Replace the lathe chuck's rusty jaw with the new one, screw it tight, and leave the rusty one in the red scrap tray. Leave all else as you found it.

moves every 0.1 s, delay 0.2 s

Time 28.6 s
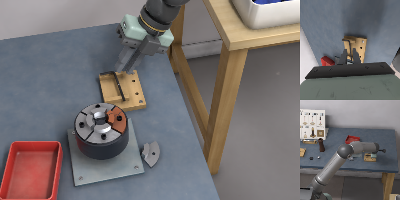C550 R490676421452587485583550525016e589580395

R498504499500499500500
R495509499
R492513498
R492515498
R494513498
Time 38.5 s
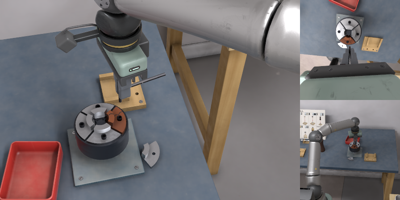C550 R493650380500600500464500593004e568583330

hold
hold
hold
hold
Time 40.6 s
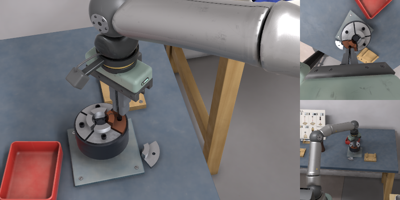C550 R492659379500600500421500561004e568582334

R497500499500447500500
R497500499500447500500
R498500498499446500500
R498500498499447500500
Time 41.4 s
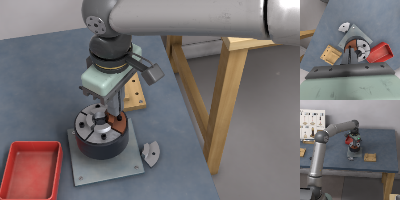C550 R489659378500600500454500411004e571578345

R501500497500447500500
R502500497500446500500
R502500498500447500500
R502500498500447499500
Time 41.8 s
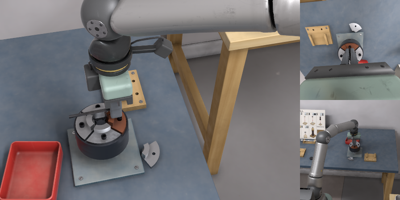C550 R489659377500600500534500406004e572577349

R503500499500447499500
R503500499500446500500
R503500500500446500500
R503500500500447500500
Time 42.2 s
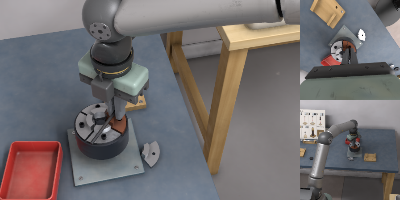C550 R490659376500600500592500461004e575575354

R503500501500447500500
R503500502500448500500
R502500502500456499500e502499506
R501500502500465500500
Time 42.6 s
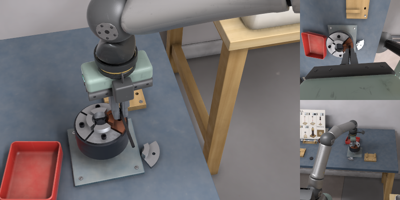C550 R492659376499600500591500541004e577574360

R501500501501477500500
R501500501500486500500
R500500500500493500500
R500500500
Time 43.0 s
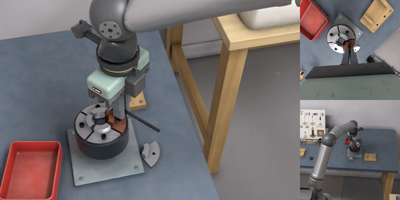C550 R492659377499600500557500582004e578574362

hold
hold
R500497500
R500494500500502500500
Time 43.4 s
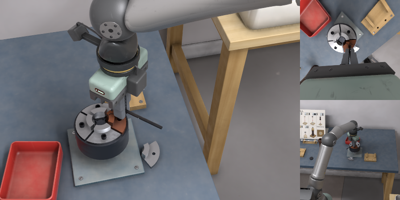C550 R492659377499600500552500586004e578574363

R499495499500514500500
R499498499500529500500
R498500499500542500500
R498500498500551500500
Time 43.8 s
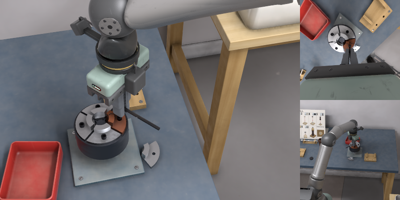C550 R492657377499600500564500577004e578573362

R497501498500555500500
R497500500500555500500
R497500501500555500500
R497500500500556500500
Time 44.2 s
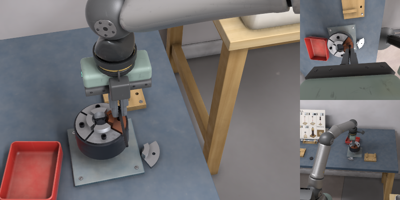C550 R491657376500600501598500520004e577574358

R498500501500556500500
R498500502500556500500
R498500502499555500500e494505487
R498500503500555500500
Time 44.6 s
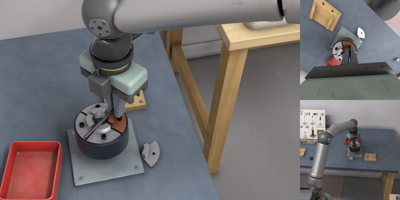C550 R490657376500600501579500439004e574575353

R499500503500556500500
R500500503500556500500
R501500503500555500500
R501500502500556500500
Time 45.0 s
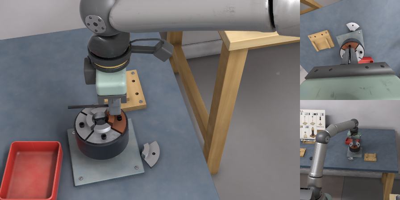C550 R489657378500600500495500400004e572577348

R502500502500556500500
R503500502500555500500
R503501502500555500500
R503501501500556500500
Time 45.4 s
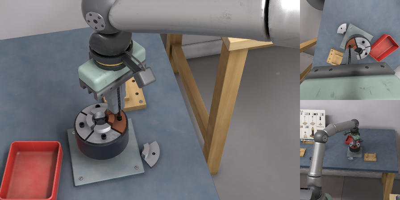C550 R490657379500600500421500439004e571579343

R502500500500556501500e497505484
R503499500500556501500
R503500499500556500500
R503500499500554500500
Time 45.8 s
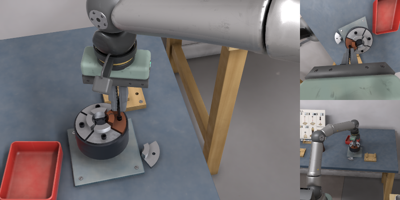C550 R491657379499600500400499509004e569580337

R502500498500546500500
R501500499500536500500
R500500499500523500500
R500501499500512500500
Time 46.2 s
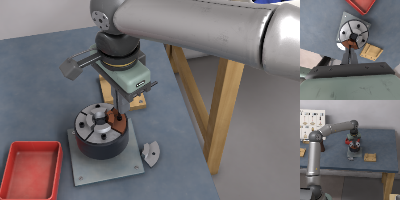C550 R492657379499600500442499581004e568583331

R500501500500505500500
R500501500
hold
hold
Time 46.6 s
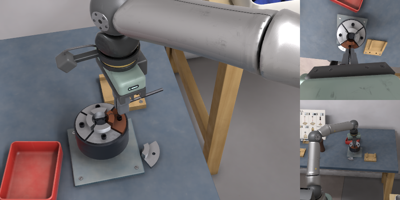C550 R492657378499600500457499590004e568584330

R500503500
R501505500
hold
hold
R500500500500486499500
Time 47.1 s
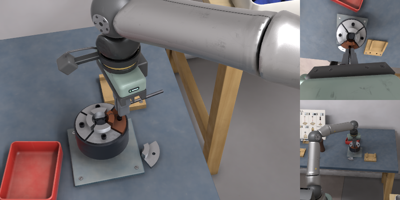C550 R492659378499600500457499590004e567584330

R499500501500470499500e500498506
R499500502500458500500
R498500502500449500500
R498500501500445500500
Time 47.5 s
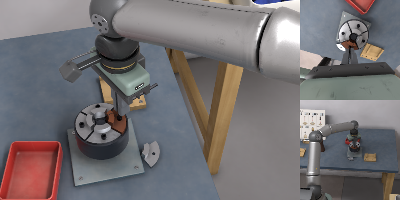C550 R492659379500600500431499573004e568583331

R497500500500445500500
R497500500500445499500
R497500499500444499500
R498500499499444500500
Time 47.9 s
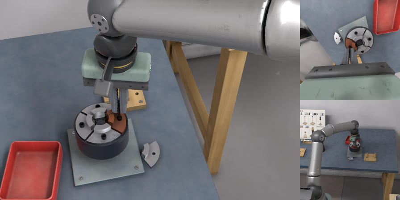C550 R491659379499600500400499498004e569580337

R498500498499445500500e502497511
R498500497500445500500
R499500497500444500500
R500500497500444499500
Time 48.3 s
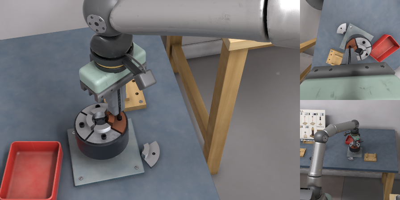C550 R490659379500600500436500423004e570579343

R500500497500445499500
R501500497500445500500
R502500497499445500500
R502500497500445499500
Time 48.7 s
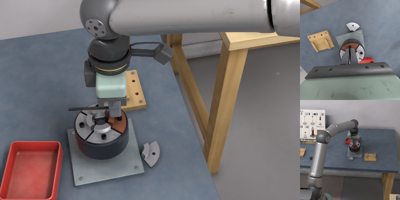C550 R489659377500600500516500401004e572577348

R503500498500444499500
R503500498500444500500
R503500499500445500500e504497508
R503500500500445499500
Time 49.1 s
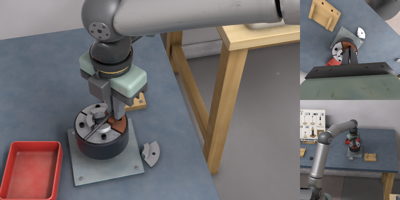C550 R490659376500600501585500447004e574576353

R503500500500445499500
R503500501500445500500
R503500501500446500500
R502500502500454500500
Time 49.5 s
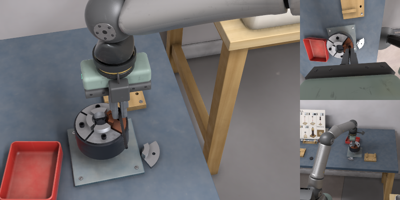C550 R491659376500600501598500519004e576574358

R502500502500464500500
R501500501500476500500
R501500501500486499500
R500500500500493499500
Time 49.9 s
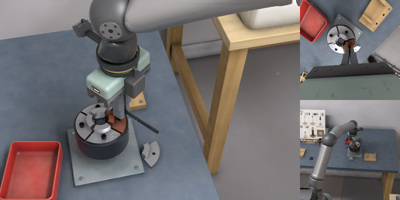C550 R492659377499600501559500581004e578574362

hold
hold
R500497500
R500494500500502500500
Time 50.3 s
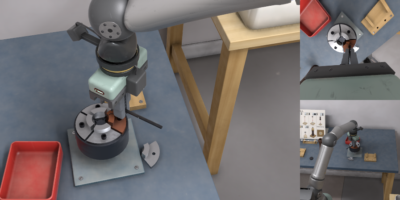C550 R492658377500600501552499586004e578574363

R500495499500514501500
R499498499500529500500
R498500499500542500500
R497501498500551500500
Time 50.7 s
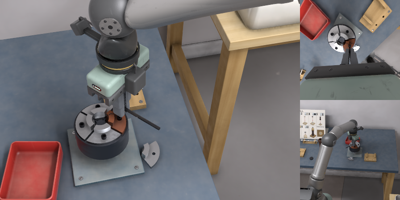C550 R492657377500600501564500577004e578573363

R498500498500555500500
R497500499500556500500e495502486
R497500500500555500500
R497500501500555500500
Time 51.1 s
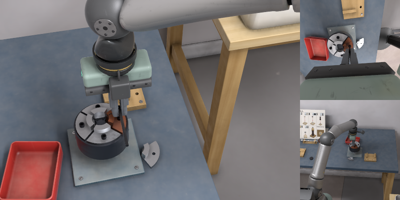C550 R491657376500600501600500509004e577574358

R498500502500556500500
R498500502500556500500
R498500502500555500500
R498500503500556500500
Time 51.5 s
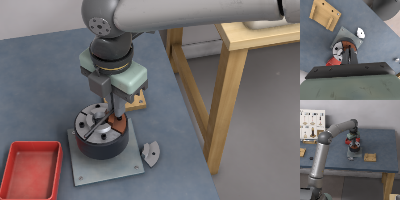C550 R490657377500600500579500439004e574575353

R499500503500556500500
R500500503500555500500e496504487
R501500503500555500500
R501500502500556500500
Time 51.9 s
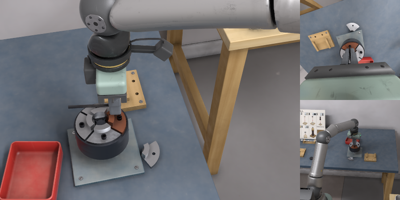C550 R489657378500600500495500400004e572577349

R502500502500556500500
R502500502500555500500
R503500502500556500500
R503501501500556500500
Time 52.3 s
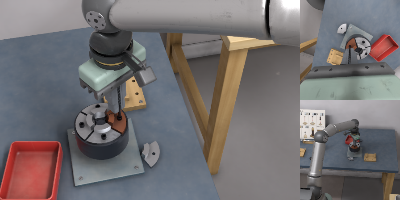C550 R490657379500600500421500438004e571578344

R503500500500555501500e497505484
R503500500500555501500
R503500499500556500500
R502500499500554499500
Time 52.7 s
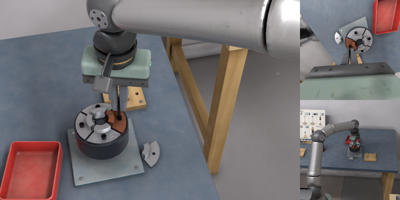C550 R491657379499600500402499519004e570580338

R501500498500546500500
R501500498500536500500
R501500499500523500500
R500500500500513500500
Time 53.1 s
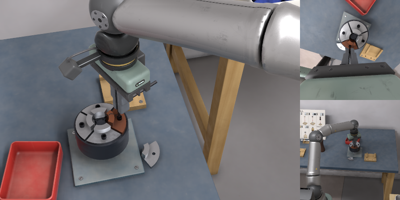C550 R492657379499600500442500581004e568583332

R501501500
R500502500500501500500
R500503500
R500505500
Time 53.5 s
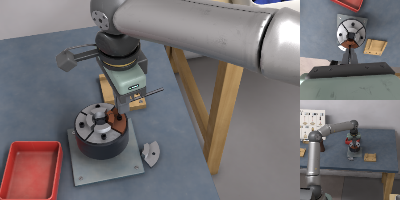C550 R492657378499600500457500590004e568583330

hold
hold
hold
R500500500500486500500
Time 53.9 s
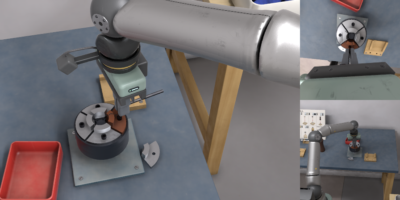C550 R492658378499600500457500590004e567584330

R499500501500470500500
R499500502500458500500
R498500502500449500500
R498500501500445500500e501496513
